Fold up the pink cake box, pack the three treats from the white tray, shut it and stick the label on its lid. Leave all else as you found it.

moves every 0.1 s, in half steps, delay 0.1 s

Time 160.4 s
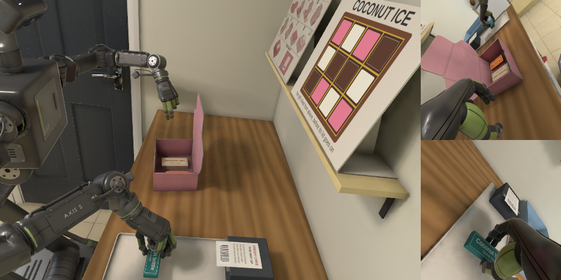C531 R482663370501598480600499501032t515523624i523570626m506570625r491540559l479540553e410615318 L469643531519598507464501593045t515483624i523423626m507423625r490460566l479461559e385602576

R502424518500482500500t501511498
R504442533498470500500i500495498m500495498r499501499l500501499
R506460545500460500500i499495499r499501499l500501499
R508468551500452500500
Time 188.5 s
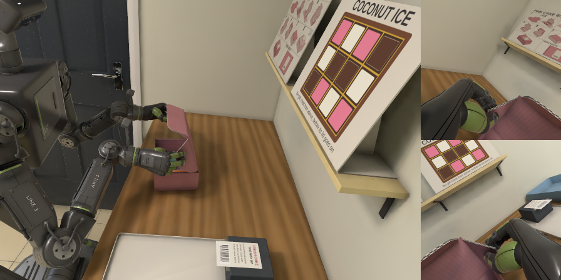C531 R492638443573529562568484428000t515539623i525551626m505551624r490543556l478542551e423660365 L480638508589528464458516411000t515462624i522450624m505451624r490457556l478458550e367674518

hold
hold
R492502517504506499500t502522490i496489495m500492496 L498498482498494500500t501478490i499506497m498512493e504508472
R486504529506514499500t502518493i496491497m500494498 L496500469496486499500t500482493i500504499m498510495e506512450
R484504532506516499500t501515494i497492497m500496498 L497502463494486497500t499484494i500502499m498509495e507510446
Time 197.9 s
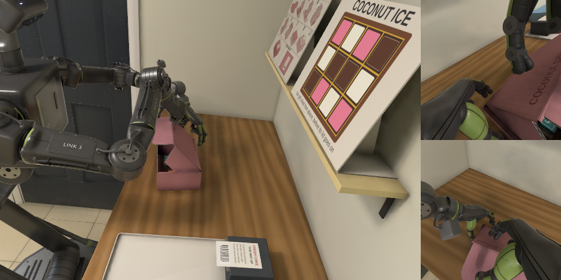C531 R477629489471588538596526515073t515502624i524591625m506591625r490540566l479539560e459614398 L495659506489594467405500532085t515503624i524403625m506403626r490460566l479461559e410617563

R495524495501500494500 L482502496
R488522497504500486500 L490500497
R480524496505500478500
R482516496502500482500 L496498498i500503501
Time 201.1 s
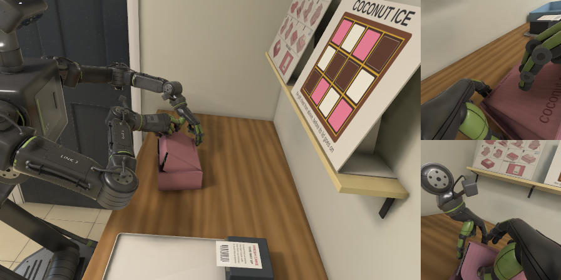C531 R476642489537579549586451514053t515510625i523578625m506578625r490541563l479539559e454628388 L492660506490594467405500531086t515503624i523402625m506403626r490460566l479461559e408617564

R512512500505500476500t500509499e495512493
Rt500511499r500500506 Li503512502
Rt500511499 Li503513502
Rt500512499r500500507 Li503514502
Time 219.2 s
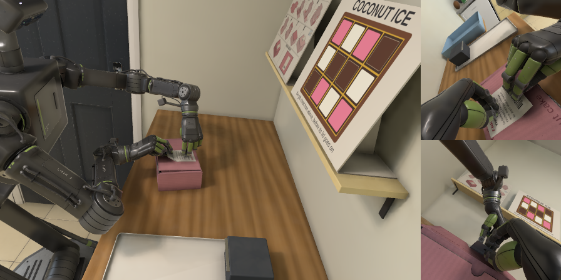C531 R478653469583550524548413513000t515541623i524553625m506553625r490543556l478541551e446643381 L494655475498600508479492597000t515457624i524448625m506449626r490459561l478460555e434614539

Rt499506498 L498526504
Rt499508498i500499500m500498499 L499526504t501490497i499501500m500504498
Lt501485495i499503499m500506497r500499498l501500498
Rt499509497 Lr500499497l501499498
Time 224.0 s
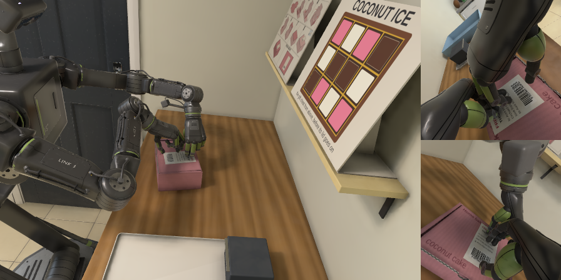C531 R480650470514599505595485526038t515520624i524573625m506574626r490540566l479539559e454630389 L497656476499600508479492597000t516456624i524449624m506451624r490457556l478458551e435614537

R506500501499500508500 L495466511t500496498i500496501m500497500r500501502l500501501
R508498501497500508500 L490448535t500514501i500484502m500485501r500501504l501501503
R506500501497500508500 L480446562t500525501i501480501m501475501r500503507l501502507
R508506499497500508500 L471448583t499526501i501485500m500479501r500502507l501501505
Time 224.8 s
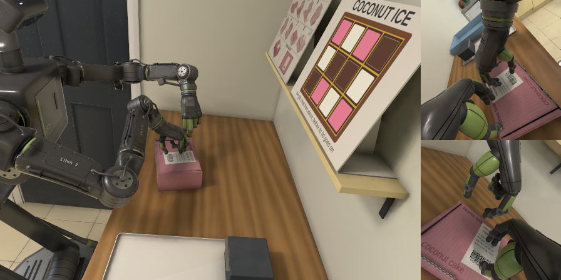C531 R483652471505600502596494527038t515520624i524573625m506573625r490540566l479539559e454629390 L490641498500600507473493596045t515482625i524421625m506423626r490460565l479460558e424608554

R498506498 L434478592477444489500l500500501
R496508498 L430480590477442489500i500502500
R498508498 L435482583479444489500
R501512496 L459488549487464492500
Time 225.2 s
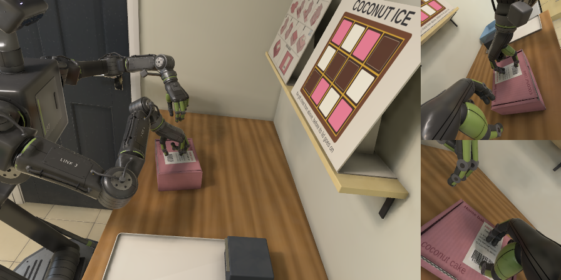C531 R483654471504600502596496527038t515520624i524573625m506573625r490540566l479539559e454630390 L477637517508599493439510578046t515483625i523422626m507422626r490460566l478461559e395608572

R501516496 L486496514
R501518496
R500516498
R498518498 L500498500
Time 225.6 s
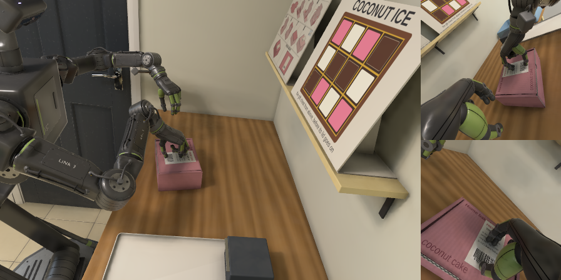C531 R483656471504600502596496527039t516519624i524573625m506573625r490540566l479539559e453632389 L472635523513599489428517567045t515483625i523423625m507422626r490460566l478461559e383606576

R498518498498500500500
Rt499502501
Rt500503500i500498500m500499500
Rt500508499i500496499m500497499r500501498l500500498
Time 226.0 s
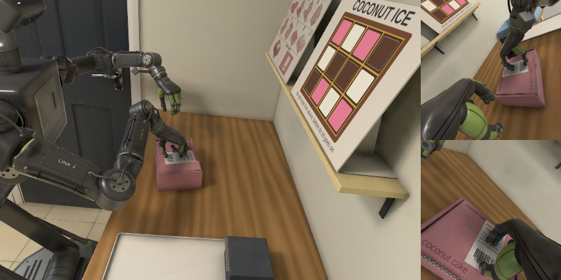C531 R483656471503600502596496527038t515519624i524573625m506573625r490540566l479539559e453632390 L472635524513599489428517567045t515483625i523423625m507422626r490460566l478461559e383606576

Rt501509499m500496499r500500497
Rt501508499r500500497l500500497 L501498496
Rt500500501i500503501m500503501r500500502l500500502 L503498494
Ri500504501r500500502l500500502
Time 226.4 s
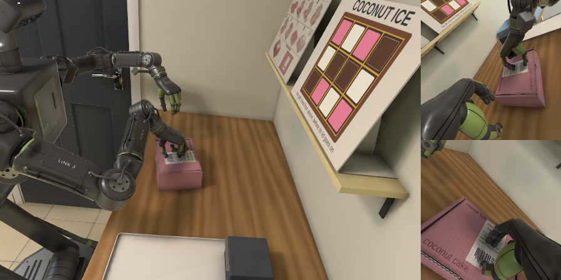C531 R483656471503600502596497527033t515521624i524569624m506569624r490540563l479539557e453632390 L472635523513599489428517567045t515483625i523423625m507422626r490460566l478461559e383606576

Rt500499501r500500502
Ri500503500r500500501l500500501
hold
R501508496m500502501
R502488496
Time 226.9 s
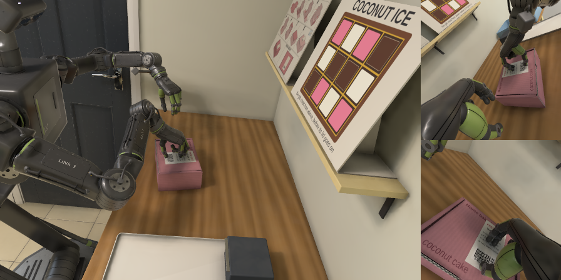C531 R483656471503600502596497527038t515520624i523574625m506572625r490540566l479539559e453632390 L472635523513599489428517567045t515483625i523423625m507422626r490460566l478461559e384606576

R512478500i500499500
R526480503
R526494503m500499500
R516508502
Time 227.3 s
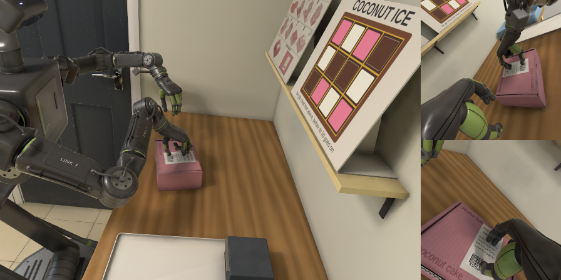C531 R488654471503600501596496527038t515520625i523573625m506574626r490540566l478539560e454630391 L473635523512599489428517567045t515483625i523423625m507422626r490460566l478461559e384606576

R508518501
R502524500e498504500
R498520498
hold
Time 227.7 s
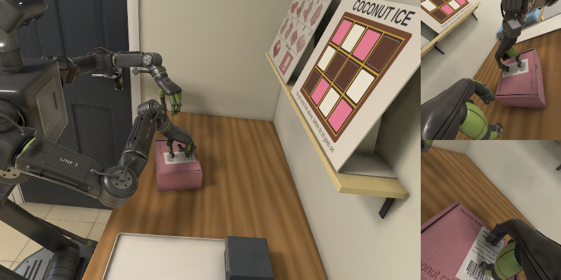C531 R489656472504600502596496527039t514519624i523573625m506573626r490540566l478539560e454630391 L472635523513599489428517567045t515483625i523423625m507422626r490460566l478461559e384606576

Rt501501500
hold
Rt502501500
R499504494t502491500i500509500m500510499
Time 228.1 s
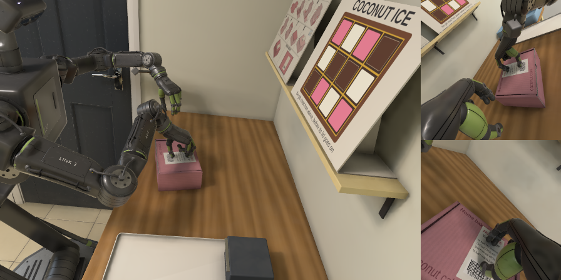C531 R489656472504600502596496527038t514520624i523573625m506573625r490540566l478539560e454630391 L472635523513599489428517567045t515483625i523423625m507422626r490460566l478461559e384606576

R500474488500496498500t502490500m500512499
R502448470502484496500t501488500m500512500
R503440442503468494500t500496500m500503500
R504450418505454495500t499501500m500498500
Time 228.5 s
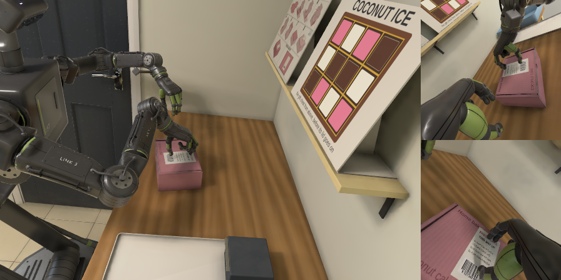C531 R490651470504600502595495532057t516511624i523581625m506584625r490540566l478539560e455628388 L473636523512599489428517567045t515483625i523423625m507422626r490460566l478461559e384606576

R506458404507446493500m500497500
R509464396507440493500
R512468391507436493500
R512468391507436493500
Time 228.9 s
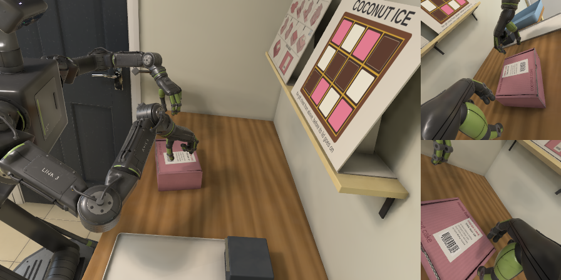C531 R492642451507599508575489565056t515511624i523582625m506583625r490540566l478539560e451625362 L472635523513599489428517567045t515483625i523423625m507422626r490460566l478461559e383606576

R512466391507436493500
R509474414507450495500
R505486458504476497500
R499496490
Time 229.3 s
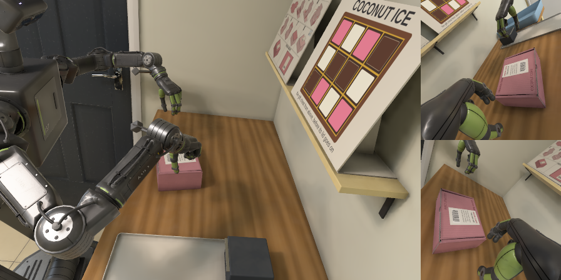C531 R494636429507598516541482590056t515511624i523582625m506582625r490540566l478539560e442621344 L472635523513599489428517567045t515483625i523423625m507422626r490460566l478461559e383606576

hold
hold
hold
hold
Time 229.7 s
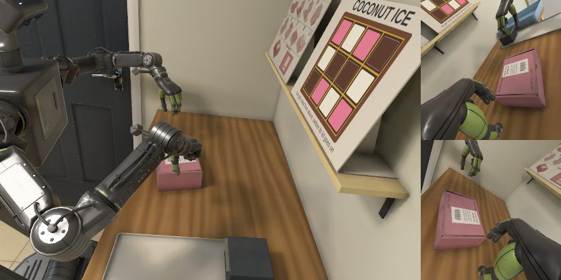C531 R495635428507598517538482591056t515511624i523582625m506582625r490540566l478539560e441621343 L472635523513599489428517567045t515483625i523423625m507422626r490460566l478461559e383606576

R496498499500498500500
R496498499
L498498500
hold
hold
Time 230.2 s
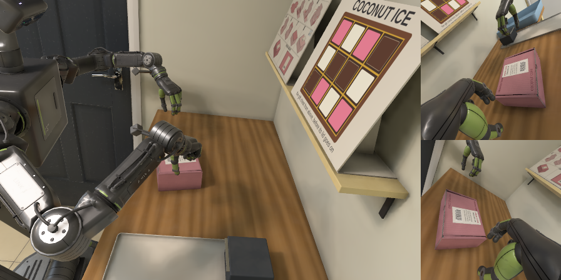C531 R494635428506598517537482591056t515511624i523582625m506582625r490540566l478539560e441621344 L472635523513599489428517567045t515483625i523423625m507422626r490460566l478461559e383606576

hold
hold
hold
hold
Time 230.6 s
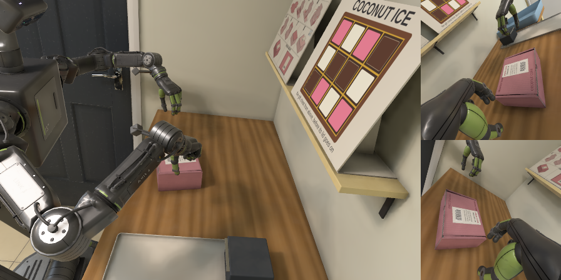C531 R494635428506598517538482591056t515511624i523582625m506582625r490540566l478539560e441621344 L472635523513599489428517567045t515483625i523423625m507422626r490460566l478461559e383606576

hold
hold
hold
hold
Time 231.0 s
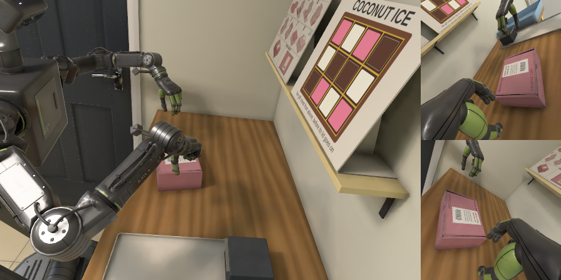C531 R494635428506598517538482591056t515511624i523582625m506582625r490540566l478539560e441621343 L472635523513599489428517567045t515483625i523423625m507422626r490460566l478461559e383606576

done
